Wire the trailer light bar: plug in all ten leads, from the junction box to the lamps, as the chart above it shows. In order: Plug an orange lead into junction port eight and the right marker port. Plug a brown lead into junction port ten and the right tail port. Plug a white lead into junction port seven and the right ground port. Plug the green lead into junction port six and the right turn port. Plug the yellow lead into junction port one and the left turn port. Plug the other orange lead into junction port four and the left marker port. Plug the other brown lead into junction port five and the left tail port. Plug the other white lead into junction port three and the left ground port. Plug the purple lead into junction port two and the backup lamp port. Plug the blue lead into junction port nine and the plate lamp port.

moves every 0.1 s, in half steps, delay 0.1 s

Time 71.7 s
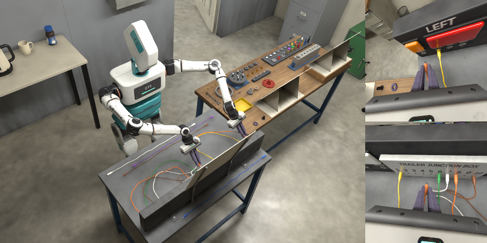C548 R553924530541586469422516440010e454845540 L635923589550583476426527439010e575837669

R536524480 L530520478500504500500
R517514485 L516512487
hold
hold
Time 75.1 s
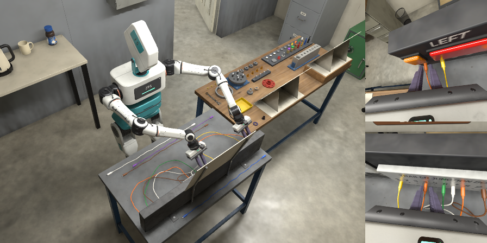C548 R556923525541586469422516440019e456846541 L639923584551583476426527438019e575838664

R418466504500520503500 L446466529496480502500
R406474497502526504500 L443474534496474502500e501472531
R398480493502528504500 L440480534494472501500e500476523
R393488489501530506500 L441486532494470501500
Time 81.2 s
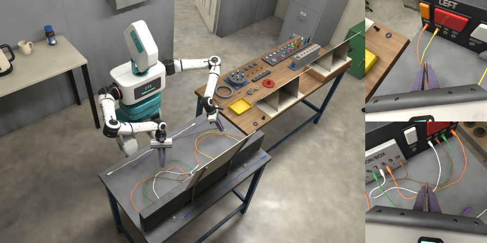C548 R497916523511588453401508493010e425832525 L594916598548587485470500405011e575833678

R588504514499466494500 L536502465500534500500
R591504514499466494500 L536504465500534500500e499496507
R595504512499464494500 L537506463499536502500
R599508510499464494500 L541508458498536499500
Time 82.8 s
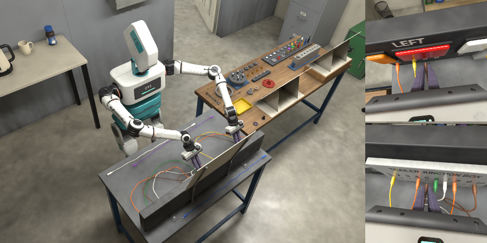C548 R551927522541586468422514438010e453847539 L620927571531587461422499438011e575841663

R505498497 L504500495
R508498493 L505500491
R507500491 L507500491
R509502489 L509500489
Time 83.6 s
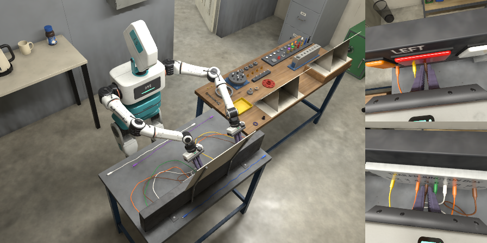C548 R554927520540586469422514439010e455848541 L622927568530588462422499438011e574843658

R514502483 L515500484
hold
hold
R505500494 L507500495
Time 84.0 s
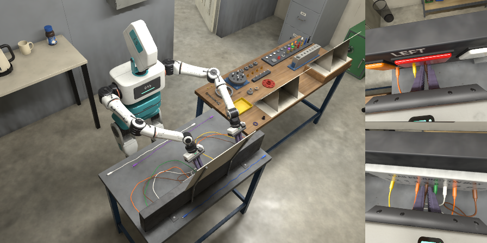C548 R554927519539587469422514439010e456848542 L622927567529588462422499438011e573843657

R498500499 L499500502
R496500502 L498500503
R496500502500500500514 L498500503498500499514
R498500499500500500508 L499500502500500500508
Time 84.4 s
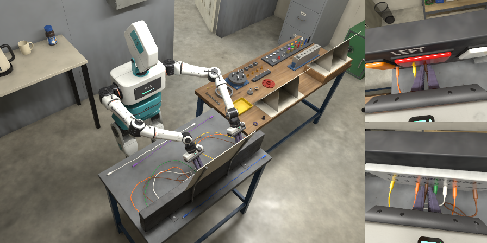C548 R554927519541586469423514438010e454848540 L622927567531587461422500438011e574842659

R500500497 L500500500
hold
R502500501
hold
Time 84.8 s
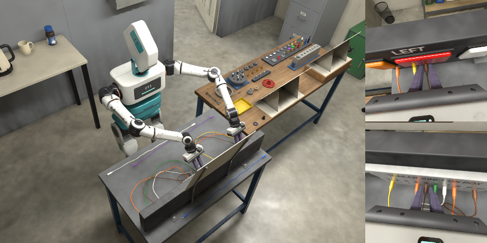C548 R554927519541586469423514438018e454848540 L622927568531587461422500437019e574842659

hold
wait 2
R483482505500502500500 L491482511500498500500
R461466510500506500500 L480466522500494500500e505466529
R439462510502512501500 L465460534500488500500
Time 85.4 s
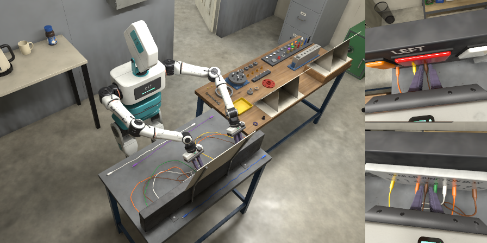C548 R552924520540586468422514439018e451844537 L621924569531587461423500436019e575839662

R418468507500516503500 L455466538500484500500
R405476501500520503500 L450476540500480500500
R399480499502524504500 L449480541500476500500
R396486496502528504500 L448486543502474501500
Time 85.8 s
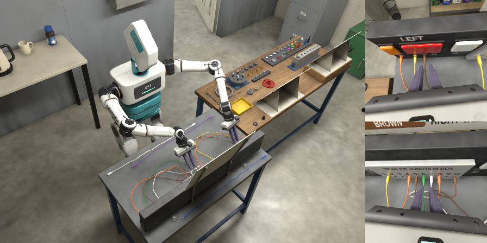C548 R533917521535586463414514450018e438836529 L611917577537586466432500427019e575833672

R394490495501528506500 L446492542502472501500
R394496492501528506500 L448496540502472501500
R394498492502530504500 L449496539502472501500
R394500492502530504500 L447498537500472500500e498492499
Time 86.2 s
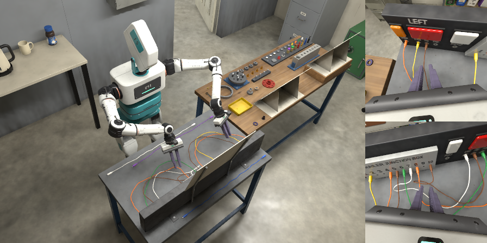C548 R510915520525587457405512470018e424832525 L599915587543587474449500414019e575832675

R392500491501530506500e445486489 L447500537500470500500e498490493
R392502491501530506500 L447502537502470501500
R392502491501530506500 L446504539502470501500
R392504491501532506500 L446504539502470501500
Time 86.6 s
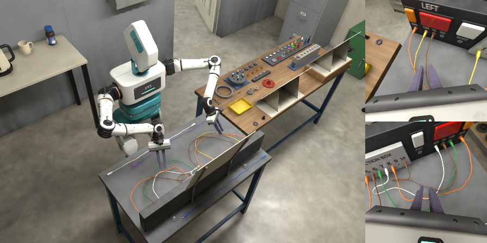C548 R486915518513588453401510491018e411831522 L587915595548587484469500405019e575831673

R392506491501532506500 L449504539502470501500
R391506493501532506500 L446506539500470500500
R391506493501532506500 L446508539500468500500
R393506494502532504500e434502509 L446508539502468501500
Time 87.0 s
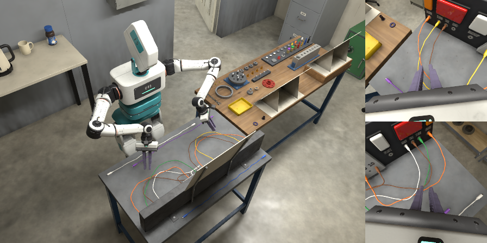C548 R463916516499588452401507515018e395832522 L575916604550586496492499400019e575831668

R393508497502534504500 L445508540502468501500e496500466
R393510499501534506500 L444510542500466500500
R395512501501534506500 L444512542500464500500
R398514503501536506500 L445514543502464501500
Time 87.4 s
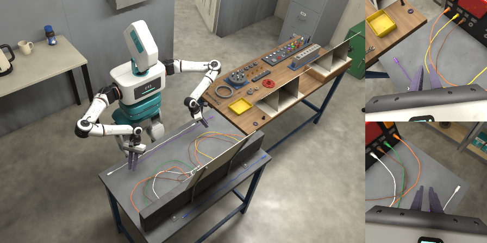C548 R439918515485588455408504539018e379834526 L563918613549587508518499402019e574833661

R402516504499536504500 L446516542502466501500
R410518508499534504500 L449520541500466500500
R420522511501532506500 L453522540500466500500
R436522513501530506500 L461522533500470500500
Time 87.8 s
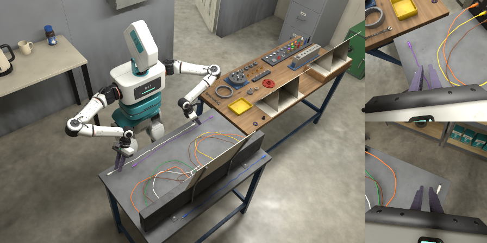C548 R418922517471587461422502562018e367838531 L551922622546586521543499410019e573838655

R453522514500526503500 L469524529500474500500
R468520515500522503500 L479522524502480501500
R479516514500516503500 L485516516502484501500
R491508508500508503500 L491510508
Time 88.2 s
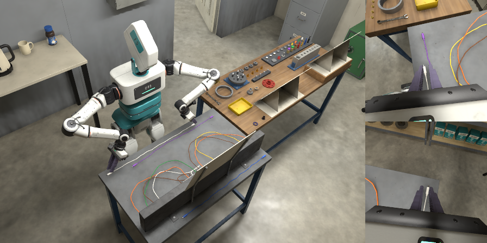C548 R408926520462587467435500576018e365840532 L545927628541586530559500419019e572842652

hold
L500500500500500500500
hold
R501502498 L501502498
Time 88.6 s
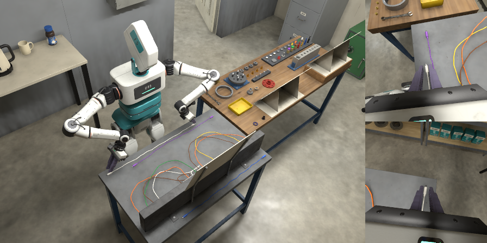C548 R408927520461586468437499577018e365840531 L544927629540586531561500421019e572843652

R501514498500502497500 L500512500499498502500
R501528498500504497500 L499524502499496502500
R500532500 L500530500e498508493
R503532500e511514496 L498532499
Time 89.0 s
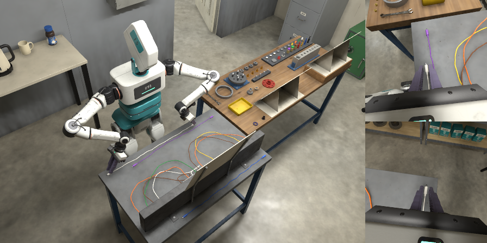C548 R408932520461587469438500578018e367841531 L544932629539587531562500422019e572844652

R502526501 L498526499
R502520501 L500520500
R500510500
hold
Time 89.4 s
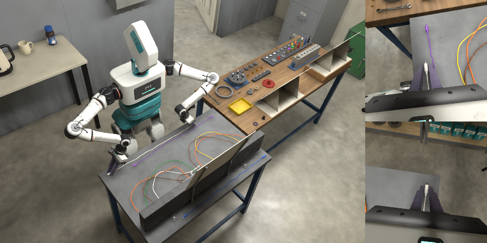C548 R408936520461587469438500578018e368843530 L544936629539587531562500422019e572847651

L500500500
R500500500500502500481 L500500500500498500481
hold
L500500500500500500500
hold
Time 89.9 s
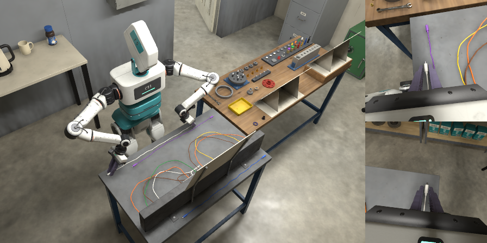C548 R408936520461587469439500579018e368843530 L544936629539587531563500422015e572847651

hold
hold
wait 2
R515478494501490498500 L507478488500508500500
R533458491500482497500 L514458476500518500500
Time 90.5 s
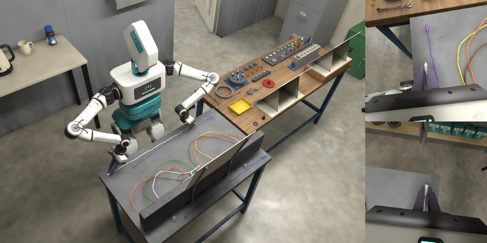C548 R408936520461587469438500578010e368843530 L545936628539587531562500422010e572846651

R555448492500474497500 L522448466500526500500
R573448494500468497500 L531448461500532500500
R591454498498466496500 L540454455500534500500
R600464503499466494500 L543462455500534500500
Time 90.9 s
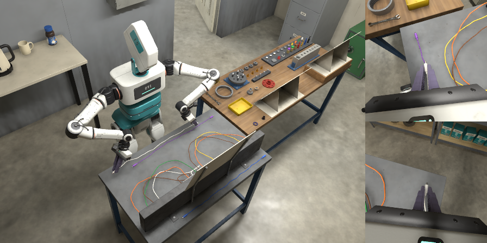C548 R422925518471588461423503563010e375839527 L550924620544587521544500410010e573838653

R603472508499466494500 L545472456500534500500
R607476511499466494500 L545478456498534499500e502474520
R608482512499466494500 L544482461500534497500
R608486515499466494500 L545484462498534499500
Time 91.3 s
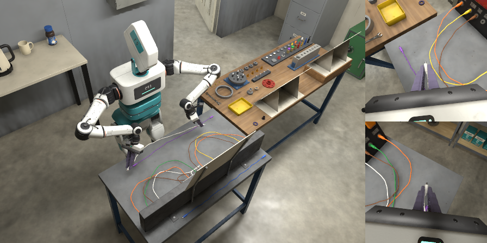C548 R445918520485588455409506541010e392835522 L560918611549587509519500402010e573832658

R609490517499466494500 L545488462500534500500
R609492517499466494500e575490498 L544492464500534500500
R609494517499466494500e568490501 L544494464498532499500
R608494519499468494500e566496504 L544496464498532499500
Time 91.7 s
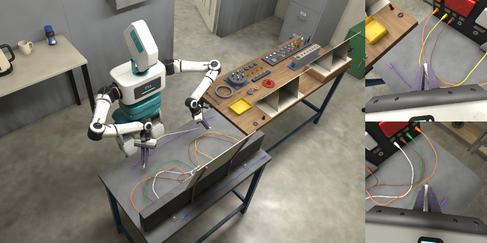C548 R469916524500588453402509516010e409834522 L570916603550587496493500400010e574831665

R608498522499468494500e568500508 L543498465500532500500
R609500520499468494500 L543498465500532500500
R609500520499468494500 L543498465500532500500
R606500521501468493500 L543500465498530499500
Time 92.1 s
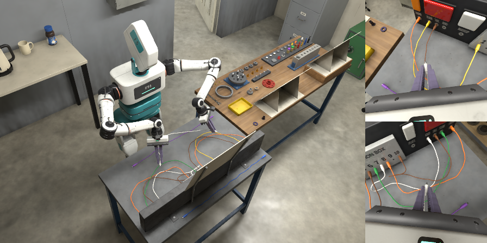C548 R494916529514588454401512492010e424834524 L580916595547587485469500405010e575830671

R608502519501468493500 L544502464498530499500
R609502517499470494500 L544504464500530500500
R607504516499470494500 L544506461500530500500
R607506513499472494500 L544506461498530499500
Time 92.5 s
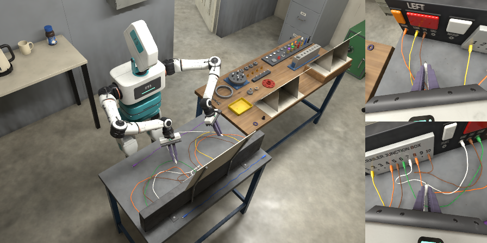C548 R518916533528587459406515469010e437836529 L590916586542587474448500415010e575831673

R607508511499472494500 L545508459498528499500e499498492
R608510509499472494500 L546512458500526500500e499502482
R606516502499474494500 L547514453500524500500e500510474
R601518498499478494500 L549518455498522499500e500514472
